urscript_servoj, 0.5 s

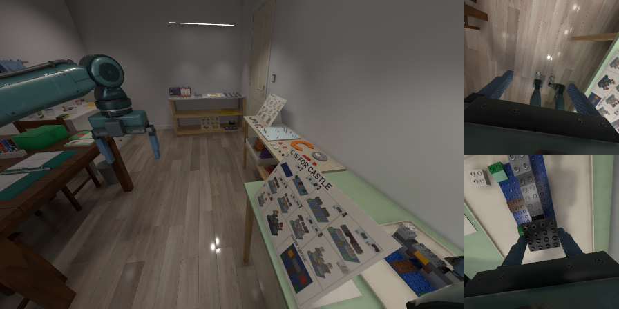R joints 51 118 -81 96 -74 62 -18, 189 -642 131, 0 -1 -100, -10 -99 1, 63. L joints 108 31 -90 74 103 -104 44, 533 184 345, 0 0 -100, 0 -100 0, 110. Torso joints 396. Base. Camera 118 -16 568, 85 -16 -51, -19 -98 0
servoj([0.8844, 2.0570, -1.4201, 1.6759, -1.2916, 1.0825, -0.3227]) # right
rq_move(109) # right
servoj([1.8924, 0.5449, -1.5691, 1.2899, 1.7927, -1.8074, 0.7725]) # left
rq_move(0) # left
set_torso([0.396])
set_base([0.000, 0.000, 0.0000])

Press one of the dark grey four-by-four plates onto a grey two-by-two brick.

servoj([0.8795, 2.0395, -1.4583, 1.6767, -1.3001, 1.0374, -0.3508]) # right
rq_move(132) # right
